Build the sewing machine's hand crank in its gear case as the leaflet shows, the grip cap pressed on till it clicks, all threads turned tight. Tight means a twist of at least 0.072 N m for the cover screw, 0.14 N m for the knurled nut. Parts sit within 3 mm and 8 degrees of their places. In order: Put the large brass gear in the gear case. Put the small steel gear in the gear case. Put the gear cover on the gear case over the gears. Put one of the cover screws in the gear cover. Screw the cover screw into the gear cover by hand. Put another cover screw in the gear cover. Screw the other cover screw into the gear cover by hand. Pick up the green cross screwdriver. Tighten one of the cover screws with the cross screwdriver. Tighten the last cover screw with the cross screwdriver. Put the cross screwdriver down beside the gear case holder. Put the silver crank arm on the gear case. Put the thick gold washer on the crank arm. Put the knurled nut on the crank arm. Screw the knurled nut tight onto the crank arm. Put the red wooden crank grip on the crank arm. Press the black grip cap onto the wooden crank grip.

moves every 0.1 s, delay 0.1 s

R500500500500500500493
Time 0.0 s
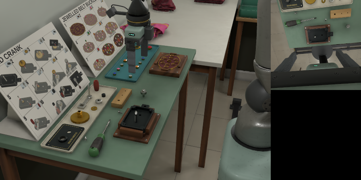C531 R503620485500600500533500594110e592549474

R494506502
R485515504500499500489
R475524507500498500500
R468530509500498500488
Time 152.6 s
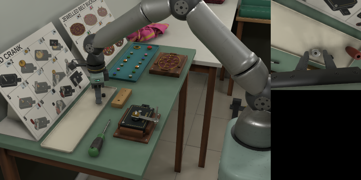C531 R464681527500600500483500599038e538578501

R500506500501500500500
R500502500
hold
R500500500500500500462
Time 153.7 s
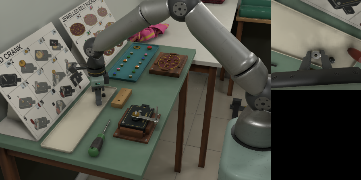C531 R464683526500600500483500599025e539578500

R509475490500484500500
R515480483500472499500
R520484477500461499500
R523489472499455500500
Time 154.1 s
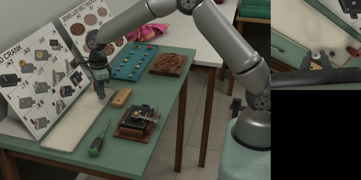C531 R469672521500600501453499588025e547570499

R525490471499453500500
R525490472500452500500
R525490471500452499500
R525490471500452499500
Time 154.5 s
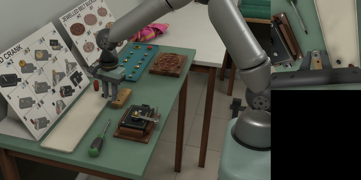C531 R480668508500600500406500533025e559562497

R524490471500452500500
R524491471500452500500
R525491471500452499500
R524491472500454499500
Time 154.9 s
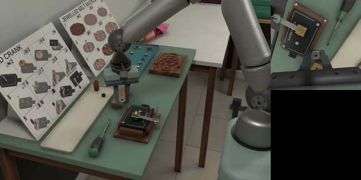C531 R491664495500600501409500460025e569556493

R521492476499459499500
R517495480499466499500
R511502488500479500500
R505507495500491500500
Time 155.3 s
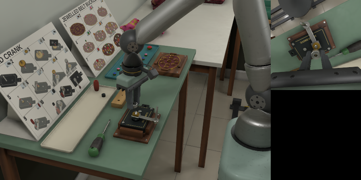C531 R500661485500600500446501416025e576553489

R501505499
R500502499
hold
hold
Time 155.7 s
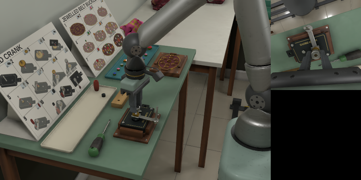C531 R501663484500600500449500414025e575553489

R500503501
R500507501
R499507500
R499505500
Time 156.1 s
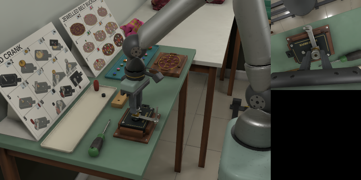C531 R501665484500600500449500414025e574554490

R500503500
hold
hold
R500501500499525500500
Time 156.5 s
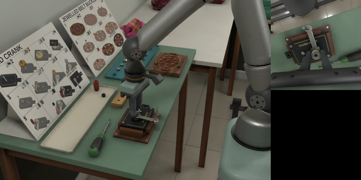C531 R500666484500600500449501414025e573554491

R500501500500550501500
R500501500500558500500
R500501500500558500500
R500501500500558500500
